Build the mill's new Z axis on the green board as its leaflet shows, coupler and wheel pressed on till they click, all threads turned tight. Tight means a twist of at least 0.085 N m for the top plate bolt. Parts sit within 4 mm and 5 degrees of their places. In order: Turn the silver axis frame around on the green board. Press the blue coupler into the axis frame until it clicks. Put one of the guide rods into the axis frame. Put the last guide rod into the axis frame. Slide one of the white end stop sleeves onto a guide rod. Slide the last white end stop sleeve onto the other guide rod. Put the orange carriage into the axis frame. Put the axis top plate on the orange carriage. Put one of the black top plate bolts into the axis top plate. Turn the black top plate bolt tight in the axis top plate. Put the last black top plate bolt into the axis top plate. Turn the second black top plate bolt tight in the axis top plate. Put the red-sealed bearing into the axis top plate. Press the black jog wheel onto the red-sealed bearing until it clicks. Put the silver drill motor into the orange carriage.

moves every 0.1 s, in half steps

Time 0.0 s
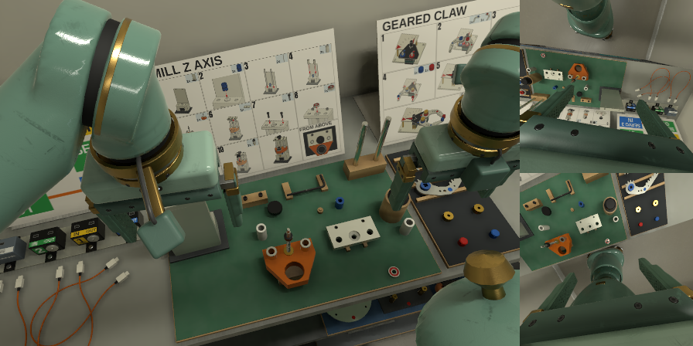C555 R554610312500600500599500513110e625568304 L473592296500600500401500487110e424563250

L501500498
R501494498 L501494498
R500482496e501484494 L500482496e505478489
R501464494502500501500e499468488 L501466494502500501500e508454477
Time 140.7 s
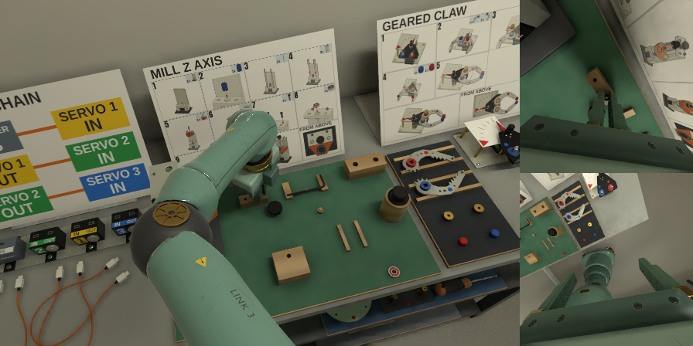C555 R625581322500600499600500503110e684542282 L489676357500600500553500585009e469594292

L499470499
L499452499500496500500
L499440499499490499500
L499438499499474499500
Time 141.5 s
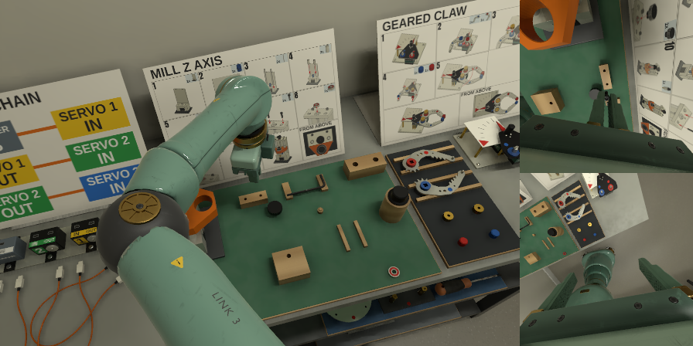C555 R625581322500600499600500503110e684542282 L487656356500600500515500599009e465584290

L489460494500450500500e493466493
L487458496500448500500
L487460496499448501500
L486460494499448501500
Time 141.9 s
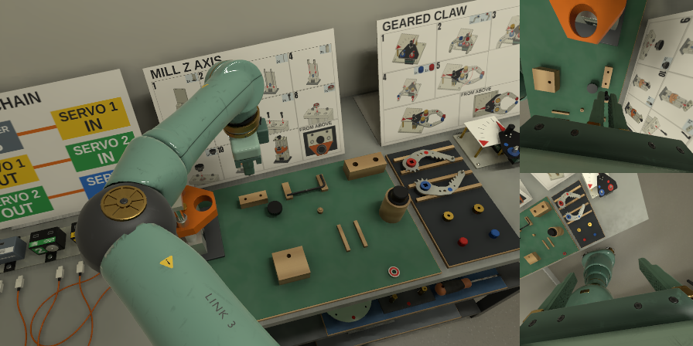C555 R625581322500600499600500503110e684542282 L484648355500600500477500597009e463578288

L483462491500450500500
L482462493500448500500
L479462493499448499500
L479462493499448499500
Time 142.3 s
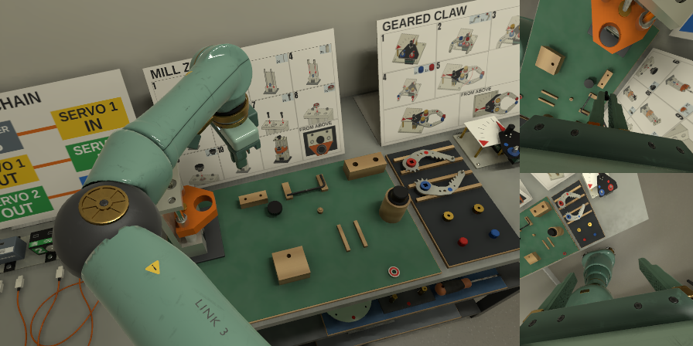C555 R625581322500600499600500503110e684542282 L480640354500600500443500582009e462573286

L479464493500450500500
L478464491499450501500
L476466490499448501500e495474489
L476468490500448500500e497474489
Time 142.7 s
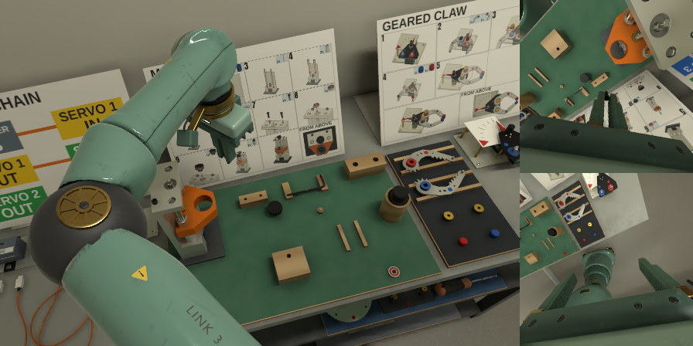C555 R625581322500600499600500503110e684542282 L476633353500600500419500559009e460568283

L476468490500448500500e495476486
L473468490500448500500e490492487
L472468491500448500500e489498486
L471474487497450500500e493492487
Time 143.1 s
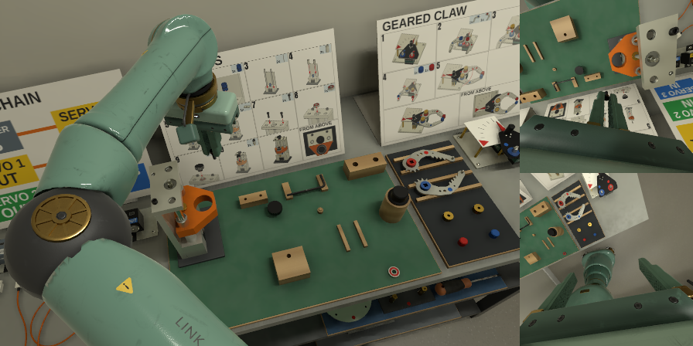C555 R625581322500600499600500503110e684542282 L470626350500600500402500520009e458566280

L470470490500450500500e495484489
L469472488500448500500e490496487
L468474487500448500500e489500486
L468476487499448501500
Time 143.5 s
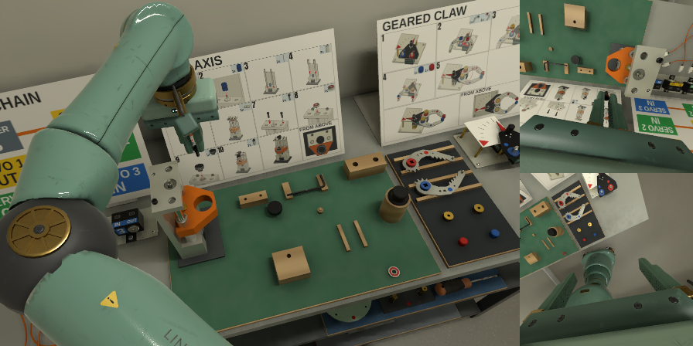C555 R625581322500600499600500503110e684542282 L463621348500600500401500483009e456564277

L468476487499448501500
L468478487500448500500e490502487
L465480487500450500500
L462484487500450500500
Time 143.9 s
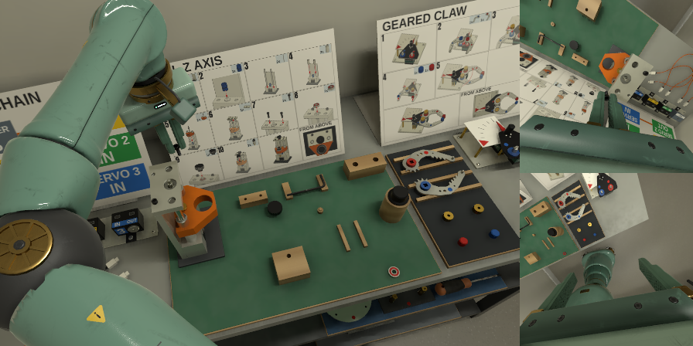C555 R626581322500600499600500503110e684542282 L457617346500600499412500452009e454564274

L462484487500448500500
L462488484500448500500e489508486
L459494484500452500500e489510489
L459514484500460500500
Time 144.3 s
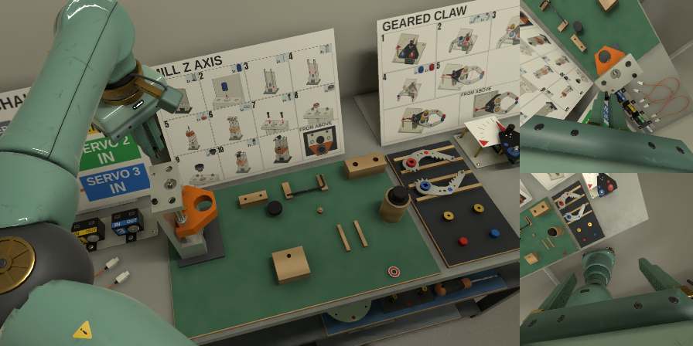C555 R625581322500600499600500503110e684542282 L449615343500600500436500423009e452564271

L463530485499470501500
L478536491499484501500
L492530497
L500518500
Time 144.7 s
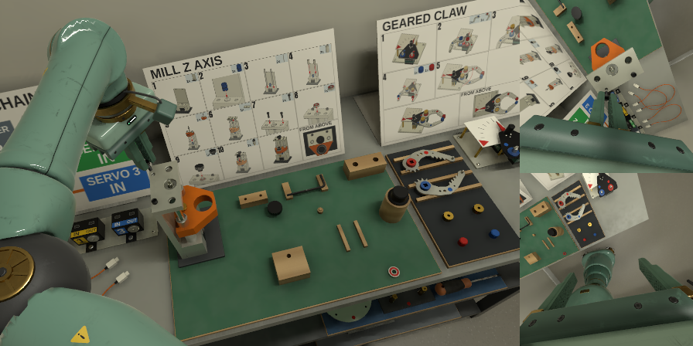C555 R625581323500600499600500503110e684542282 L444622341500600499447499415009e451567270

hold
hold
hold
L500504497503500500500
L500508497
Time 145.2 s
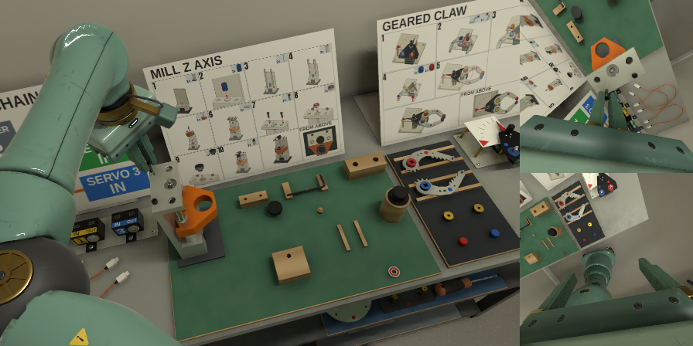C555 R625581323500600499600500503110e684542282 L444623341500600500447500415009e450567269

L500510497503502500500
L500510500
hold
hold
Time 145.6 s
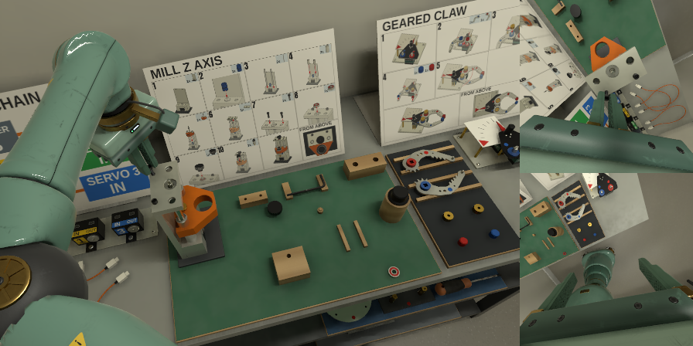C555 R625581322500600499600500503110e684542282 L444625341500600501446500416009e450568269

hold
L501504499
L501510499
L500512497
L500510497
